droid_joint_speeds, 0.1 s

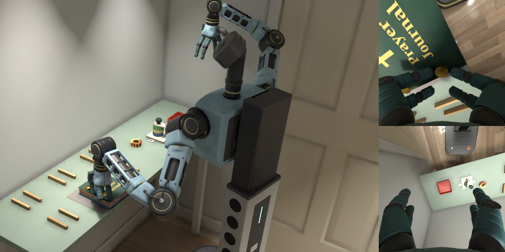R joints 149 49 -114 89 127 -114 -50, 406 -269 415, 0 0 -100, 0 100 0, 112, tips 19 -66 131, 19 66 131, -19 66 131, -19 -66 131. L joints -39 38 46 133 -128 109 159, 256 464 34, 3 8 -100, -94 33 0, 25, tips 19 20 109, 19 -21 109, -19 -20 109, -19 20 109. Torso joints 644. Base. Camera -856 1266 1104, 58 -66 -48, -72 -69 8

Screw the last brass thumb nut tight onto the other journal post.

[0.00, 0.00, 0.00, 0.00, 0.00, 0.00, 0.00, 0.00, 0.000, 0.000, 0.000, 0.000, 0.000, 0.000, 0.000, 0.000, 0.000, 0.000, 0.000, 0.000, 0.00, 0.01, 0.01, -0.01, 0.02, 0.01, 0.00, 0.78, 0.000, 0.000, 0.000, 0.000, 0.000, 0.000, 0.000, 0.000, 0.000, 0.000, 0.000, 0.000, 0.000, 0.000, 0.000, 0.00]
